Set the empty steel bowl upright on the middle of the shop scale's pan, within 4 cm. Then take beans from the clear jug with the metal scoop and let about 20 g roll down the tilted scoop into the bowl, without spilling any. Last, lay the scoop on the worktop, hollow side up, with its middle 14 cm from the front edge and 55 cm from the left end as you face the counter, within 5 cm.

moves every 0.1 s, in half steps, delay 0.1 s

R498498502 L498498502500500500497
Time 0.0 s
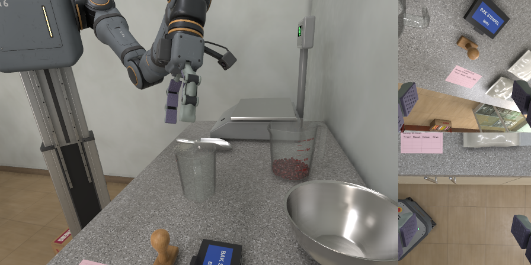C520 R386530292535593493471503404106e335512363 L487530346483592465536473411106e457512429

L504496496498504496500
L513494487494512492492
L527490477491520486500
L537486468489528482492
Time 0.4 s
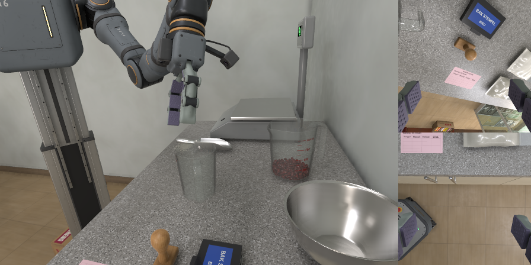C520 R386530292535593493471504404106e335512363 L490530344484592463529469410098e458511428

L542482462487532479500
L542482462487534477493
L542480464487534475500
L541478468487534473494
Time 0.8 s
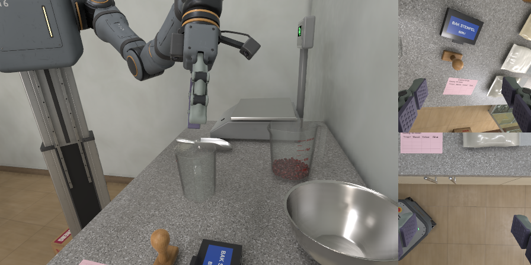C520 R386530292535593493471503404106e335512363 L498527337488591460505460409087e460504423

L541476470487534473500
L539474472489534472495
L537474476491534472500
L535476478491534472495
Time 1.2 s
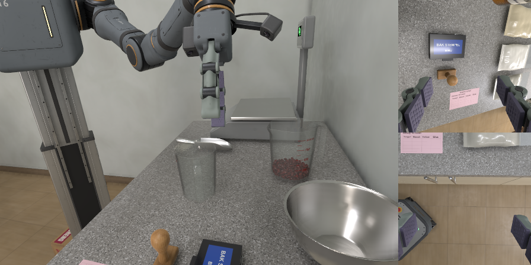C520 R386530292535593493471503404106e335512363 L505523331494589455478455413077e462497420

L535476480491532472500
L533474482491532472494
L531474485493532470500
L529476487493532470494
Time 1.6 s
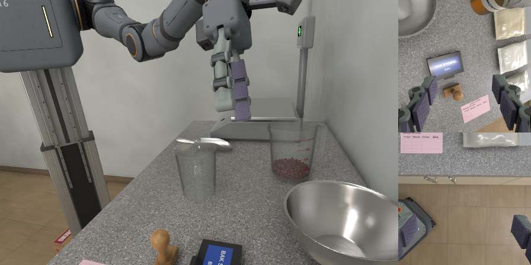C520 R386530292535593493471503404106e335512363 L512519327499587451453457423066e464491418

L530476489493532470500
L528476493495532470495
L526478495497532470500
L526480497497530470495
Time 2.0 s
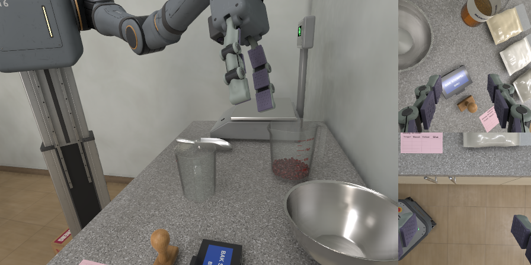C520 R386530292535593493471503404106e335512363 L517515325504585448431465437056e465487417

L524480499497530470500
L522482503497530470500
L520484505497530468500
L520486507499530468500
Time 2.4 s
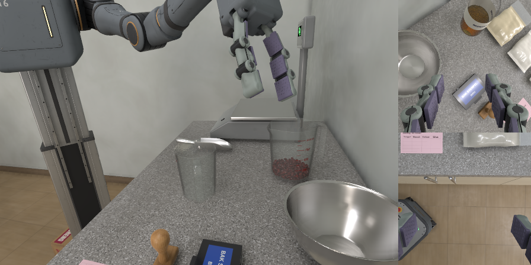C520 R386530292535593493471504404106e335512363 L522512324510583445414479453051e466486417

L518490507499530468500
L516490509501530468500
L515494511501530468500
L515494513501530468500
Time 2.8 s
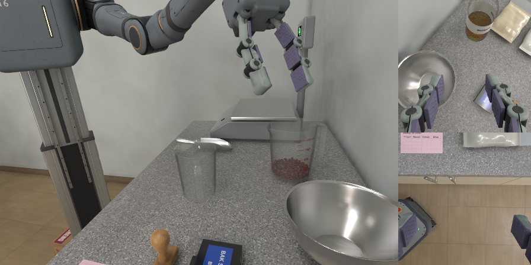C520 R386530292535593493471504404106e335512363 L526511325516580442405498470051e466489419

L513500515501526472500
L509500516503522476500
L505500512503516484500
hold
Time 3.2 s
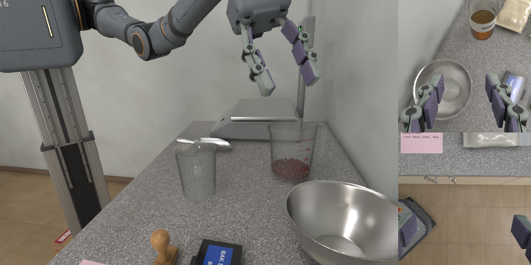C520 R386530292535593493471504404106e335512363 L528511328520578441402513485051e467492421

L498498504
hold
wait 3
L496496504
L494496506
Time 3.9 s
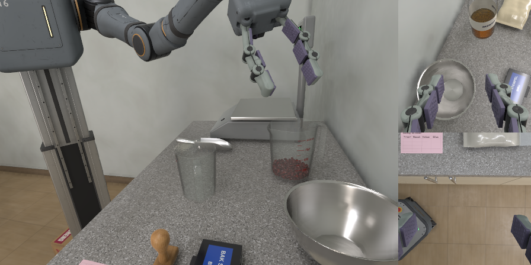C520 R386530292535593493471504404106e335512363 L528511328520578441402514486051e467492421

hold
hold
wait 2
R498502502 L498502502
R498512502e504512498 L498512502e500510496
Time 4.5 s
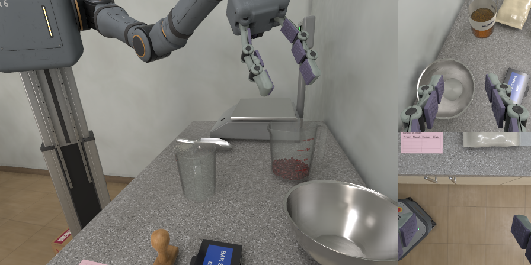C520 R386530292535593493471503404106e335512363 L528511328520578441402514486051e467493422

R498526502e504526498 L496526502e500526496
R498542502e504542498 L496540502e500542496
R500552502e504548498 L498550502e498548498
R498562502e502554502 L498560502e498554498
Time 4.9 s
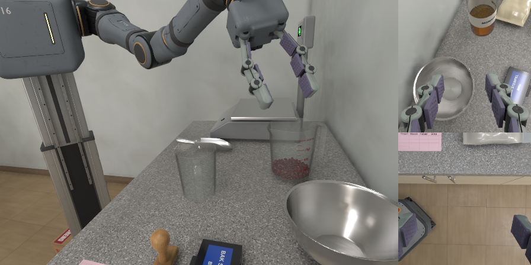C520 R386537292535593493471504404106e335519363 L528518328520578441402514486051e467500422

R498564502e502554502 L498564502e498554500
R498558502e502552500 L498556504e498552498
R498550504e504550498 L496550504e500548498
R498550504e504550498 L498548504e500548496
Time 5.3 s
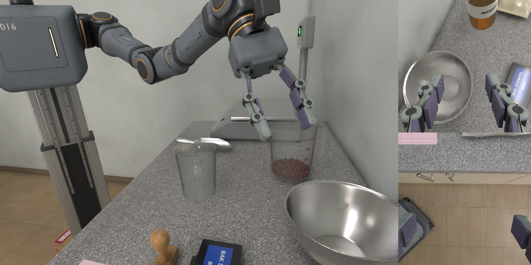C520 R386548292535593493471504404106e335530364 L528530328520578441402514486051e467511422

R498550502e504550498 L498550502e500548496
R498554502e502550498 L498552502e500548496
R498550502e504548498 L498548502e498548496
R498548502e502548498 L496548502e498548496
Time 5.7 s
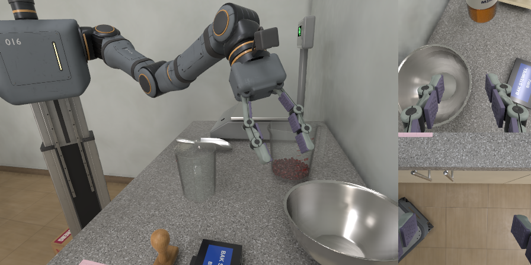C520 R386558293535593493471504404106e335540364 L528540328520578441402514486051e467520422

R498548502e504548498 L498548502e500548496
R498550502e502548498 L498550502e498548496
R498550502e502548498 L498550502e500548496
R498544502e504546496 L498542502e500546496
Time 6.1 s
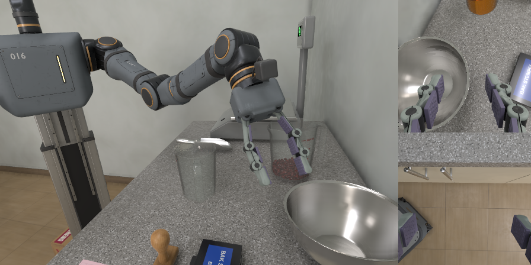C520 R386568293535593493471504404106e335549364 L528549328520578441402514486051e467530422

R498532502e504540494 L498532502e500538494
R498518502 L498516502
hold
R498498502 L496498504
